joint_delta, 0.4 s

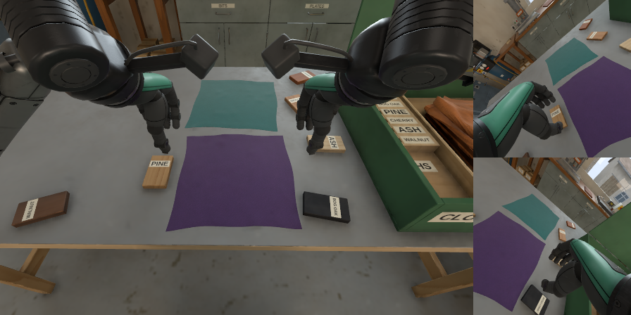R joints 99 56 -73 135 -116 93 -105, 441 -124 980, -1 0 -100, 100 0 -1, 45, tips 15 17 124, 21 77 125, 4 77 126, -12 77 121, -27 79 110. L joints 65 39 -39 135 45 -114 61, 443 118 980, 0 0 -100, -100 -1 0, 45, tips 15 -17 124, 21 -76 125, 4 -77 125, -12 -77 121, -27 -79 109. Torso joints 191. Base. Head 0 38. Camera 168 0 1234, 66 0 -75, 0 -100 0

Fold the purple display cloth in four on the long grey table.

R483495482491471483501501t500500500i500500500m500500500r500501500l500500500 L511531457492503548518501t500501500i500500500m500500500r500500500l500500500 B500500500 E500500
